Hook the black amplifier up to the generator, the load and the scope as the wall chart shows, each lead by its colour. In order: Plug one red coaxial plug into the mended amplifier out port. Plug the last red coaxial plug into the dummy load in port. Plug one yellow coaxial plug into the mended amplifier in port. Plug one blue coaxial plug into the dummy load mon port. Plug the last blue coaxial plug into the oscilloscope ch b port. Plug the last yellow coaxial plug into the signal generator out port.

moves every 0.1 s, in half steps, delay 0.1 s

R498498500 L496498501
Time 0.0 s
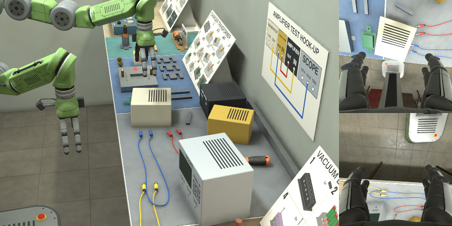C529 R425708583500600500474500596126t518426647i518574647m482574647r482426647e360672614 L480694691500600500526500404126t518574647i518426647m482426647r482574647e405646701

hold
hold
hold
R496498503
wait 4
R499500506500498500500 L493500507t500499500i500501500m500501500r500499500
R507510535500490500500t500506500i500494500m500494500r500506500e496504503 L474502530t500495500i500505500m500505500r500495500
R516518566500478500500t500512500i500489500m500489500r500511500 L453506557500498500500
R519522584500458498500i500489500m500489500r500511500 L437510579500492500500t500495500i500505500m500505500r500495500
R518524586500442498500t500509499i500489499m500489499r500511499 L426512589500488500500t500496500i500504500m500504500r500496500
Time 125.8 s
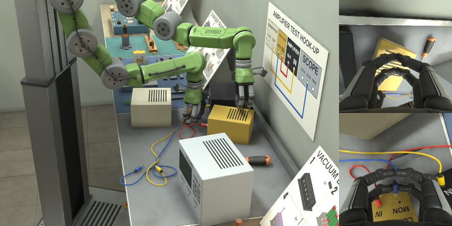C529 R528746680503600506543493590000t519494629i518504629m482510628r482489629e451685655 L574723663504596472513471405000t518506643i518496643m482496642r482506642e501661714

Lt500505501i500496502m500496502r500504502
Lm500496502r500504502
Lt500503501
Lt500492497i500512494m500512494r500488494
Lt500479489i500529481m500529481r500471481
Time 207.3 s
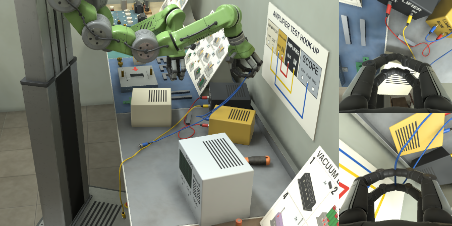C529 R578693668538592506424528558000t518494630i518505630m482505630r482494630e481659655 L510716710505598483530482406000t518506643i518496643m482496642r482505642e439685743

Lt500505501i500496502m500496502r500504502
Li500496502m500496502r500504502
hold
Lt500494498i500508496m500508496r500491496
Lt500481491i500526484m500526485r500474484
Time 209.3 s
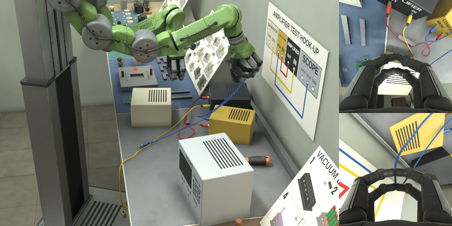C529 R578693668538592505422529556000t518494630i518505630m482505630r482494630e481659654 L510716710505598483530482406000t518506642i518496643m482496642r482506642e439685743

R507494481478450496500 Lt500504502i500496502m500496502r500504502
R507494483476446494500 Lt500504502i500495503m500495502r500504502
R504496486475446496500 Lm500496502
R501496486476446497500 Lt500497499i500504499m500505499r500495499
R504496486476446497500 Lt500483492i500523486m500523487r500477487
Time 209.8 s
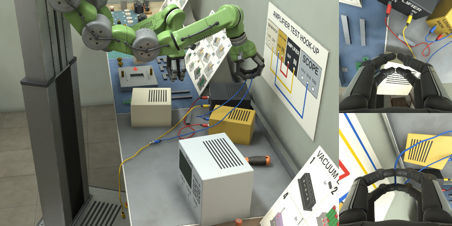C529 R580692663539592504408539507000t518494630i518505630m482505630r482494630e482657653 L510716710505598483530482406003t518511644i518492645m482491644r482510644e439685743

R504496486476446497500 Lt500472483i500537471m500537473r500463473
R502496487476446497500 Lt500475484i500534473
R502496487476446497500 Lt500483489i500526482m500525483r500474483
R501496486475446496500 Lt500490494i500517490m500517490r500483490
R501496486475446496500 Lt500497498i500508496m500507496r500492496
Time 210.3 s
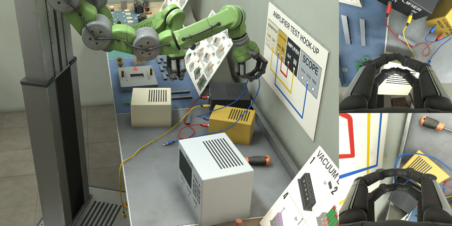C529 R582691660540592503420537453000t518494630i518505630m482505630r482494630e482655651 L510716710505598483530482406000t518506642i518496643m482496642r482506643e439685743

R501498486475446498500 Lt500504501i500498501m500497501r500502501
R502496485475446498500 Lt500505501i500495502m500495502r500504502
R504496483476446497500
R504496483476446497500 Lt500497500i500504499m500503499r500497499
R504496480475448498500 Lt500483493i500523487m500522487r500478487
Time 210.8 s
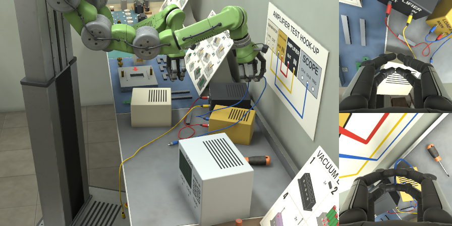C529 R583691656541591502456522413000t518494630i518505630m482505630r482494630e483654650 L510716710505598483530482406003t518511644i518492645m482491644r482509644e439685743

R504496478476452497500 Lt500472484i500537472m500536473r500464473
R504496478485470498500
R501498477492488499500 Lt500482489i500526482m500525484r500475484
R500498484 Lt500489494i500517490m500516491r500484491
Lt500496498i500508496m500507497r500493497
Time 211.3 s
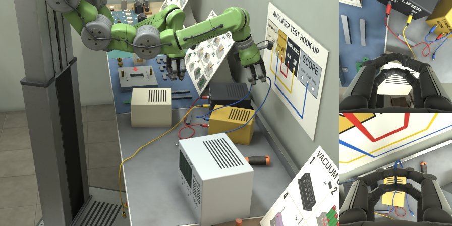C529 R585691650541591500484508402000t518494630i518505630m482505630r482494630e484652648 L510716710505598483530482406000t518506643i518497643m482496642r482505642e439685743

R499498498 Lt500503501i500498501m500497502r500503502
Lt500505501i500496502m500495502r500505502
Li500496502m500496502r500504502
Lt500499499i500503499m500504499r500496499
Lt500484492i500522486m500523487r500477487
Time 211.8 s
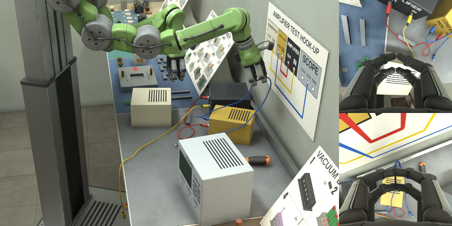C529 R585691650541591500484508402000t518494630i518505630m482505630r482494631e484652648 L510716710505598483530482406002t518511644i518493645m482491644r482510644e439685743

Lt500473483i500536472m500537473r500463473
hold
Lt500483490i500524483m500525483r500474483
Lt500490495i500516491m500516491r500483491
Lt500497499i500507497m500507497r500492497
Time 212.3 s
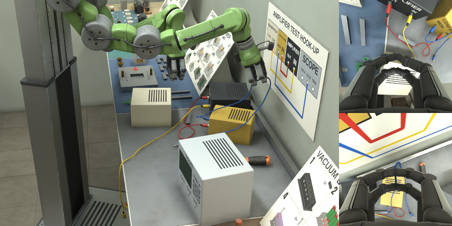C529 R585691650541591500484508402000t518494630i518505630m482506630r482494631e484652648 L510716710505598483530482406000t518507642i518497643m482496642r482506642e439685743

R497500500 Lt500504502i500497502m500497502r500502501
R498510489 Lt500505502i500495503m500495502r500504502
R499522477499498498500 Lt500504501i500495502
R501536467 Lt500496498i500505497m500505497r500495497
R500546460497498497500 Lt500482491i500524485m500524486r500477486
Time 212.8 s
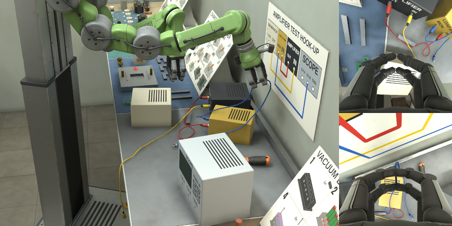C529 R585694647542591500484507401000t518494630i518505630m482506630r482494631e483654646 L510716710505598483530482406003t518512644i518492645m482491644r482509644e439685743

R498550459496498495500 Lt500471483i500538471m500537472r500463472
R497554460496498495500 Lt500476485i500532475m500532476r500468476
R497554466496496495500 Lt500484491i500524484m500523485r500476485
R495556467495496497500 Lt500491495i500516491m500515492r500485492
R493560471495498497500 Lt500498498i500506497m500506497r500494497
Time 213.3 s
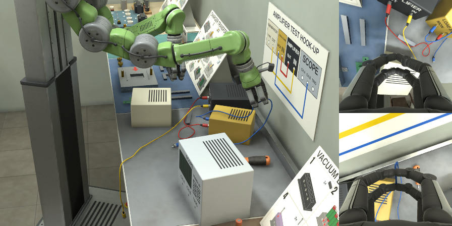C529 R585709636544590498487504401000t518494630i518505630m482506630r482494631e480660642 L510716710505598483530482406000t518506642i518496643m482496642r482506642e439685743

R492562475496498495500 Lt500504501i500496502m500496502r500504502
R489562478496496495500 Lt500505501i500495502m500495502r500504502
R488560481 Li500496502
R488554486497498497500 Lt500496499i500506498m500506498r500493498
R489546491 Lt500482492i500525486m500524486r500475486
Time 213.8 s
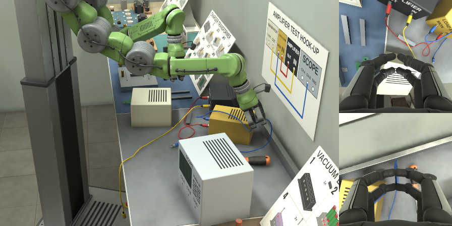C529 R584726630546589496490501401000t518494630i518505630m482506630r482494631e477665640 L510716710505598483530482406003t518512643i518492645m482491644r482510644e439685743

R491540492497498497500 Lt500471483i500538471m500538472r500462472
R493530495 Lt500476486i500532475m500533476r500467476
R495516497499500498500 Lt500483490i500524483m500525484r500475484
R496504498 Lt500491495i500516491m500516492r500484491
Lt500497498i500507497m500506497r500493497
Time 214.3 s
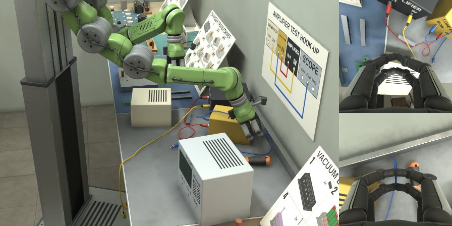C529 R582734628548588495491500400000t518494630i518505630m482506630r482494631e476667639 L510716710505598483530482406000t518506643i518496643m482496642r482505643e439685743

Lt500504502i500497502m500497502r500503502
Lt500505501i500496502m500496502r500504502
Lt500504501m500496501
R498496501 Lt500496498i500506497m500506497r500494497
Lt500482491i500524485m500524485r500475485
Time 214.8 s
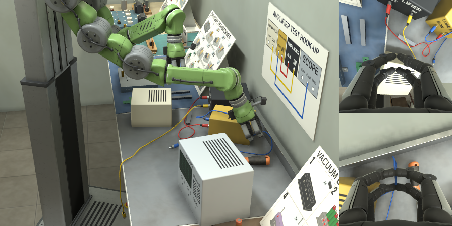C529 R582735628548588495491500400000t518494630i518505630m482506631r482494631e476667640 L510716710505598483530482406002t518511644i518493645m482492644r482509645e439685743

Lt500471483i500537471m500538472r500462472
Lt500476485i500532475m500533476r500467475
Lt500483490i500525483m500525484r500475483
Lt500490495i500516491m500516492r500484491
Lt500497498i500507496m500506497r500493496
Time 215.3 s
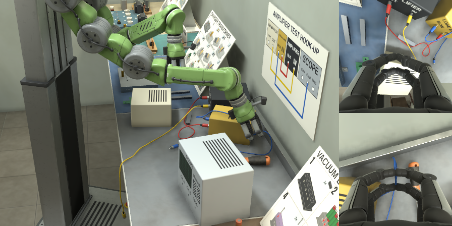C529 R582734628548588495491500400000t518494630i518505630m482506631r482494631e476667640 L510716710505598483530482406000t518506642i518496643m482496642r482506643e439685743

Lt500504502i500497502m500497502r500503502
Lt500505501i500496502m500495502r500504502
Lt500504501
Lt500495497i500508496m500508496r500491496
Lt500481490i500526483m500526484r500474483
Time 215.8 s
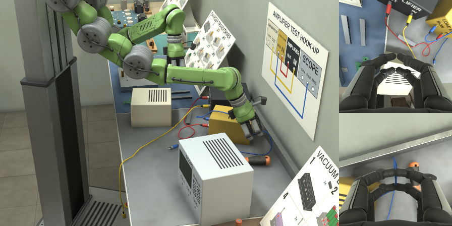C529 R582734628548588495491500400000t518494630i518505630m482506631r482494631e476667640 L510716710505598483530482406002t518511644i518493645m482492644r482509645e439685743

Lt500471482i500538469m500538470r500461470
Lt500477487i500531477m500532477r500468477
Lt500485492i500523486m500523486r500477486
Lt500492496i500514493m500514493r500486493
Lt500499499i500505498m500505498r500495498
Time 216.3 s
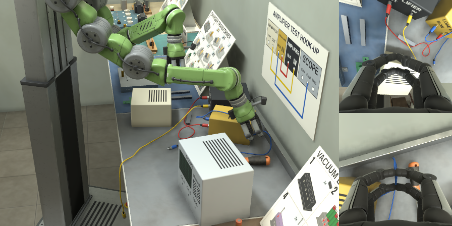C529 R582734628548588495491500400000t518494630i518505630m482506631r482494631e476667640 L510716710505598483530482406000t518506642i518496643m482496642r482505642e439685743

Lt500505502i500496502m500496502r500504502
Lm500496502
Lt500503501r500503501
Lt500490495i500513493m500513493r500486493
Lt500478487i500530479m500530480r500470480
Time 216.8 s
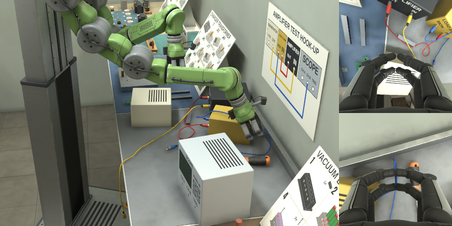C529 R582734628548588495491500400000t518494630i518505630m482506631r482494631e476667640 L510716710505598483530482406002t518511644i518493645m482492644r482509644e439685743

Lt500471482i500538470m500537471r500463471
Lt500479487i500530478m500529479r500471479
Lt500486492i500521486m500521487r500479487
Lt500493496i500513493m500512494r500488494
Lt500500499i500503499m500502499r500498499
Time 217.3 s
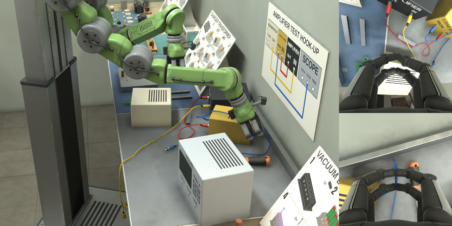C529 R582734628548588495491500400000t518494630i518505630m482506631r482494631e476667640 L510716710505598483530482406000t518506642i518496643m482496642r482506642e439685743

Lt500505502i500496503m500495503r500505503
Lm500495502r500504502
Rt500504496i500492494m500491493r500509493
Rt500495500i500504499m500503498r500497498 Lt500490496i500514493m500514493r500486493
Rt500488501i500513501m500512500r500488500 Lt500477488i500530479m500531480r500469480
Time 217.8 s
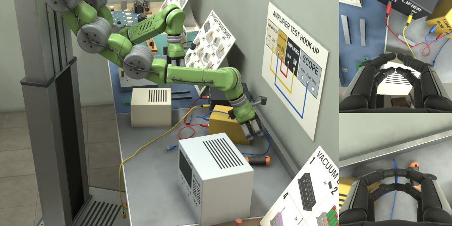C529 R582734628548588495491500400000t518494629i518505630m482506630r482494631e476667640 L510716710505598483530482406002t518511644i518493646m482491644r482510644e439685743

Rt500487501i500515501m500514500r500486500 Lt500471482i500538469m500538471r500462471
Rt500488501i500514501m500514501r500486501 Lt500479487i500530478m500530479r500470479
Rt500495500i500506500m500506500r500494500 Lt500486492i500522486m500521487r500479487
Rt500499500 Lt500493496i500513493m500512494r500488494
R494496502i500499500m500499500r500498501 Lt500500499i500503498m500503499r500497499
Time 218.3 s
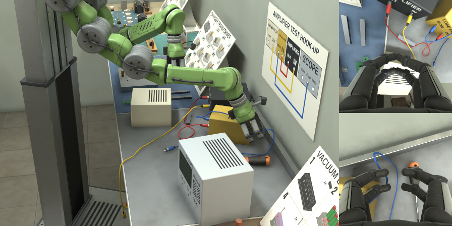C529 R582734628548588495491500400026t518479631i518521630m482521630r482481630e476667639 L510716709505598483530482406000t518506643i518496644m482496642r482505642e439685743

R476480503500500506500 Lt500505501i500496502m500496502r500504502
R450464501499500511500t500501500 Lm500496502r500504502
R429462504499496517500r500500501
R410472510499492523500r500501500 Lt500490496i500513493m500513493r500486493
R404484515498484525500 Lt500477488i500530479m500530480r500469480
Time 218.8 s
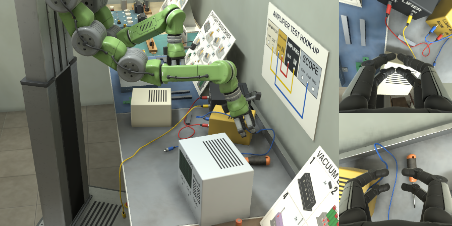C529 R571728629540592496493498400023t518480630i518520630m482520630r482480631e467672640 L510716710505598483530482406002t518511644i518493645m482492644r482509645e439685743

R404494518497478527500 Lt500471482i500538469m500537470r500463470
R402500519495472528500 Lt500479487i500530478m500529479r500471479
R402504519495470528500 Lt500486492i500522486m500521487r500479487
R402510519495468528500 Lt500493496i500513493m500512494r500489494
R404514521498468528500 Lt500500499i500503499m500502500r500498500
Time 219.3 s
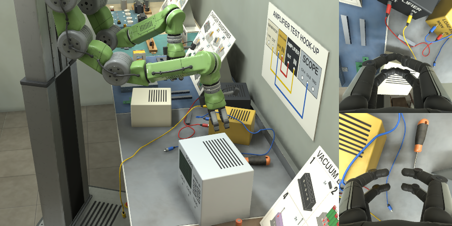C529 R544728634518598498517495402023t518480630i518520630m482520630r482480631e455675642 L510716710505598483530482406000t518506642i518496643m482496642r482505642e440685743

R402520519500470527500 Lt500505501i500496502m500495502r500505502
R405526517501472523500 Lm500495502
R410534515500476516500 Lt500503501
R417540514500482506500 Lt500490496i500514493m500514493r500486493
R440544510 Lt500478488i500530479m500531480r500469480
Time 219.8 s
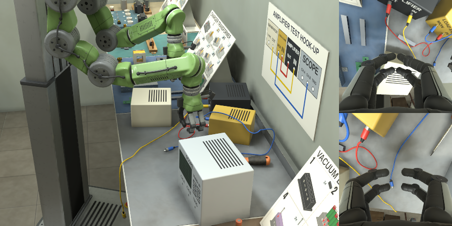C529 R519735638501600500542500409023t518480630i518520630m482520630r482480631e439679644 L510716710505598483530482406002t518511643i518493645m482491644r482510644e440685743

R464544505 Lt500472483i500538470m500538471r500462472
R484528503 Lt500479488i500530478m500530479r500470480
R494510500 Lt500486492i500522486m500521487r500479487
Lt500493496i500513493m500512494r500488494
R498500501 Lt500500499i500503499m500503499r500497500
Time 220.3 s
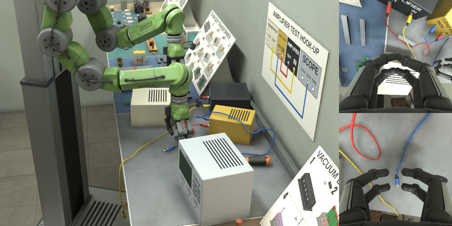C529 R512743639500600500543500410023t518480630i518520630m482520630r482480631e435681645 L510716709505598483530482406000t518506642i518496643m482495642r482505642e440685742

Lt500505501i500496502m500496502r500504502
Lt500504502i500496502m500496502r500504502
hold
R495504497 Lt500493497i500510495m500510495r500490495
R482528489501502502500 Lt500479489i500528482m500528483r500472483
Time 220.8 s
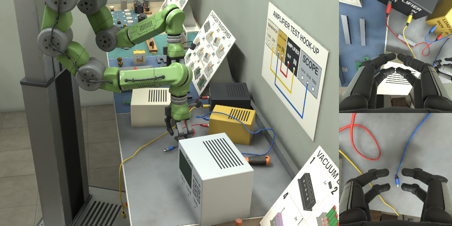C529 R512743639501600500543500410023t518480630i518520630m482520630r482480631e434681645 L510716710505598483530482406002t518511644i518493645m482491644r482509644e440685743

R474550483501504502500 Lt500471481i500538469m500539470r500462470
R481552487500504500500 Lt500477486i500532476m500532477r500468477
R492540497 Lt500484491i500524484m500524485r500476485
R497526500 Lt500491495i500515491m500515492r500485492
R498516501 Lt500498499i500506498m500506498r500494498
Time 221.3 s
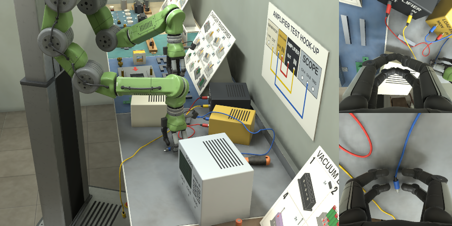C529 R508754637499600501541501409023t518480630i518520630m482520630r482480631e432684644 L510716709505598483530482406000t518506642i518496643m482496642r482505642e440685743

Lt500505502i500496502m500496502r500504502
R498504501 Lm500496502r500504502
hold
Rt500503501i500497501m500497501r500503501 Lt500494497i500508496m500508496r500492496
Rt500504501i500496501m500496501r500505501 Lt500481490i500526484m500526484r500474484
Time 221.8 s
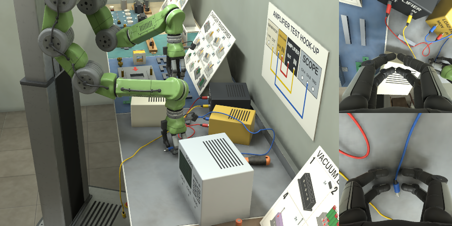C529 R508755637500600500541500409023t518481630i518520630m482520630r482481630e432684644 L510716710505598483530482406002t518511644i518493645m482492645r482509644e440685742

Rt500504500r500505500 Lt500471482i500538470m500538470r500461471
Rt500504500i500495500m500495500r500505500 Lt500476486i500532476m500532476r500467477
R497504500t500503500i500495500m500495500r500505500 Lt500484490i500524484m500524484r500476485
Rt500503500i500495500m500495500r500505500 Lt500491495i500515492m500516492r500485492
Rt500503500i500495500m500495500r500505500 Lt500498498i500506497m500506497r500495497
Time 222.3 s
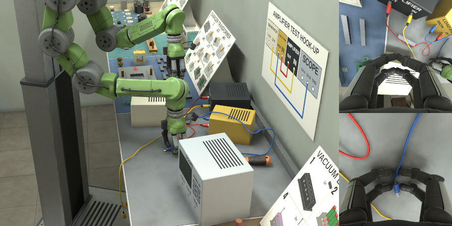C529 R509755637500600500541500409012t518486631i518514630m482514630r482487631e432684644 L510716710505598483530482406000t518506643i518497643m482495643r482505642e440685742

Rt500503500i500495500m500501500r500499500 Lt500505501i500496502m500496502r500504502
Rt500504500i500495500m500501500r500499500 Lt500504501i500495502r500504502
Rt500504500i500495500 Li500496502
Rt500504500i500495500 Lt500494498i500508496m500509496r500492496
Rt500504500i500495500 Lt500481491i500526484m500526484r500474484
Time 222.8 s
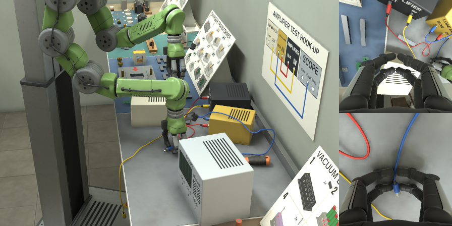C529 R509755637500600500541500409002t518491631i518509631m482514630r482487630e432684644 L510716710505598483530482406002t518511644i518493645m482492644r482509644e440685742

Rt500504500i500495500 Lt500471482i500538469m500538470r500462470
Rt500504500i500494500 Lt500477486i500532476m500532476r500467477
Rt500501499i500497498m500498499r500502499 Lt500484490i500524484m500524484r500476485
Rt500503497i500494496m500494497r500506497 Lt500491495i500515492m500515492r500485492
Rt500505496i500490494m500491496r500509496 Lt500498499i500506498m500506498r500494498
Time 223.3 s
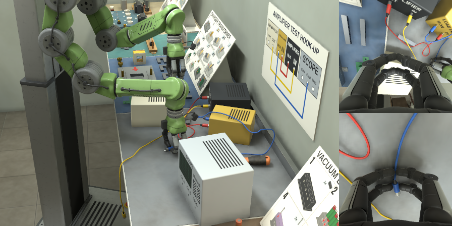C529 R509755637501600501541500409000t518492631i518508631m482514630r482487631e432684644 L510716710505598483530482406000t518506642i518496643m482496642r482505642e440685742

Rt500506496m500491496r500509496 Lt500505501i500496502m500496502r500504502
Lt500504501i500496502m500496502r500504502
Lt500503501
Lt500494498i500508496m500508496r500491496
Lt500481491i500526484m500526484r500474485
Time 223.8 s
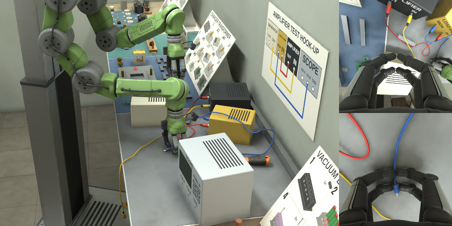C529 R509755637500600501541500409000t518492630i518507630m482513630r482489630e432684644 L510716710505598483530482406002t518511644i518493645m482492645r482509644e440685742

Lt500471482i500538470m500538470r500462471
Lt500477486i500531477m500532477r500468477
Lt500484491i500523485m500524485r500477485
Lt500492495i500514492m500515492r500486492
Lt500498499i500505498m500505498r500495498
Lt500505501i500496502m500496502r500504502
Lt500504501r500504502
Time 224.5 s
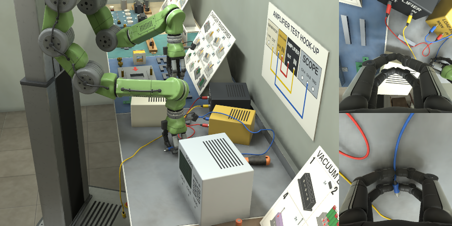C529 R509755637500600501541500409000t518492630i518507630m482513630r482489630e432684644 L510716709505598483530482406000t518508643i518496644m482495643r482506643e440685742

Lm500497501
Lt500493497i500510495m500510495r500490495
Lt500480490i500527483m500527483r500472483
Lt500471482i500538469m500538470r500461470
Lt500477486i500531476m500532477r500468477
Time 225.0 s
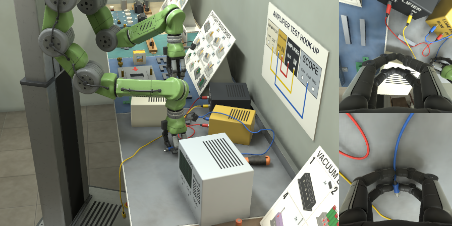C529 R509755637500600501541500409000t518492630i518507630m482513630r482489630e432684644 L510716710505598483530482406000t518507643i518497643m482495642r482506643e440685742

Lt500485491i500523484m500523485r500477485
Lt500492495i500515492m500515492r500486492
Lt500499499i500505498m500505498r500495498
Lt500505502i500496502m500496502r500504502
Lm500496502r500504502
Lt500503501
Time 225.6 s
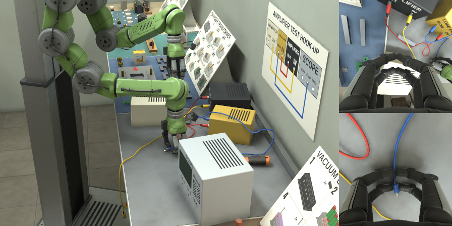C529 R509755637500600500541500409000t518492630i518507630m482513630r482489630e432684644 L510716710505598483530482406000t518510644i518494645m482493644r482508644e440685742

Lt500493497i500510495m500510495r500490495
Lt500479489i500527482m500527483r500472483
Lt500471481i500538469m500538470r500461470
Lt500477486i500531477m500532477r500468477
Lt500484491i500523485m500523485r500477485
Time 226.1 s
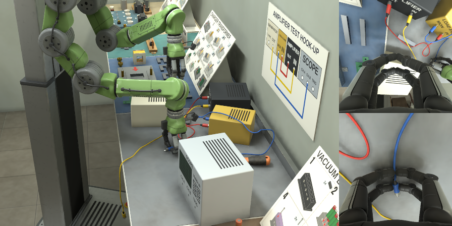C529 R509755637500600500541500409000t518492630i518507630m482513630r482489630e432684644 L510716710505598483530482406000t518506643i518496643m482496642r482506643e440685742

Lt500491495i500514492m500514492r500486492
Lt500498499i500505498m500505498r500495498
Lt500505502i500496503m500496502r500504502
Lm500496502
Lt500503501i500496502r500503501
Lt500491496i500512493m500512494r500488494
Lt500478488i500529480m500529481r500471481
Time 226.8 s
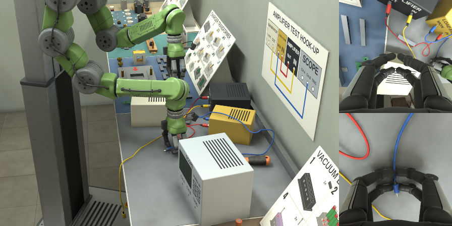C529 R509755637500600500541500409000t518492630i518507630m482513630r482489630e432684644 L510716710505598483530482406000t518510644i518494645m482493644r482508644e440685742

Lt500471482i500538469m500537471r500463471
Lt500478486i500530477m500530478r500470478
Lt500485492i500522486m500522487r500478487
Lt500492495i500514492m500513493r500487493
Lt500499500i500504499m500503499r500497499
Lt500505501i500496502m500495502r500505502
hold
